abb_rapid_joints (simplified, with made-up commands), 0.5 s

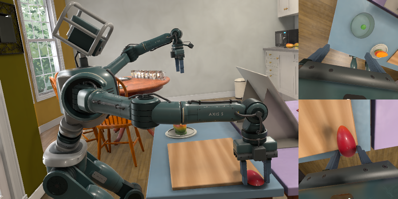R joints 82 53 -86 47 88 -86 -88, 545 -515 782, 0 1 -100, 99 -13 0, 53. L joints 123 45 -107 68 -71 105 -158, 522 343 1040, 0 0 -100, 0 -100 0, 110. Torso joints 265. Base. Camera 207 -1222 1199, 7 98 -19, 99 -10 -11
T_ROB_R: MoveAbsJ [82.3,53.3,-85.7,47.5,88.3,-85.6,-88.2], v10, fine, tool0;
T_ROB_R: g_MoveTo 53.0;
T_ROB_L: MoveAbsJ [123.4,45.0,-107.3,68.0,-70.7,105.0,-158.0], v10, fine, tool0;
T_ROB_L: g_MoveTo 110.0;
Set_torso [264.7];
Set_base [0.0,0.0,0.0];

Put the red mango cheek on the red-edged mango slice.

T_ROB_R: MoveAbsJ [83.0,53.5,-85.5,47.8,88.1,-86.5,-88.1], v10, fine, tool0;
T_ROB_R: g_MoveTo 50.0;
Set_base [-0.2,0.1,0.0];
